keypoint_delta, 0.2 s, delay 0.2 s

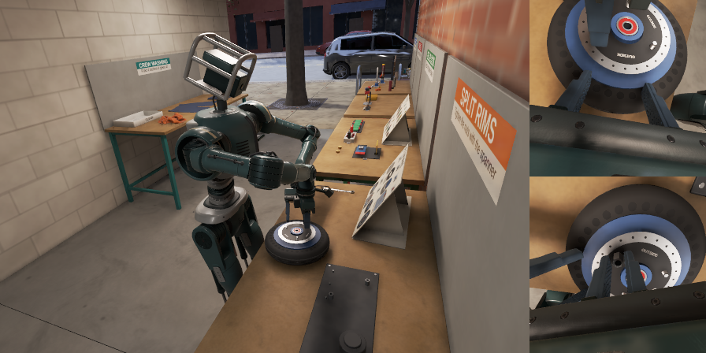R 109 655 989, 0 100 0, 3 0 -100, 19. L 83 677 1058, -11 69 -71, -99 0 15, 70. Base. Camera 749, -3 41 91, 100 8 0

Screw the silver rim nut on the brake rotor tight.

R501500500488500483511500515 L500506500502504502502504503 B500500500
